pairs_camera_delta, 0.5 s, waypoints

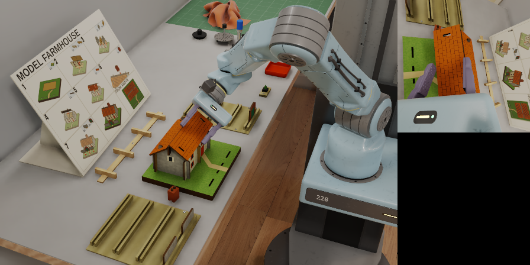R -30 -22 1252, -63 76 -19, -76 -65 -7, 56. Base. Camera 838, 0 -81 -58

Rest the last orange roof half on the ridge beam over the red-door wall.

position x=+0 y=+7 z=+5 rotation rx=+0.5 ry=+0.0 rz=+0.0 grip=-9 | base forward=+0 left=+0 turn_left=+0.0
